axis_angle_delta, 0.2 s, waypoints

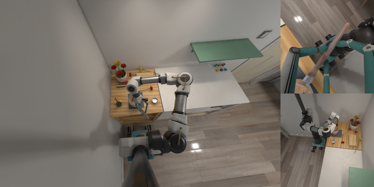R 264 -63 1017, -50 -30 -81, -49 87 -2, 35, tips 0 -4 198, 26 16 199, -34 16 200. Base. Camera 72 -9 1852, 42 -3 -91, -8 -100 0

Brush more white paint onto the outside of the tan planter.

position: 0.3 0.1 0.0; rotation: 0.79 -0.61 -0.08 0.4; gripper: 3.7; thumb: 0.0 1.8 -0.8; index: -0.1 -1.6 -0.2; middle: -0.2 -1.0 -0.1
base: 0.0 0.0 0.0
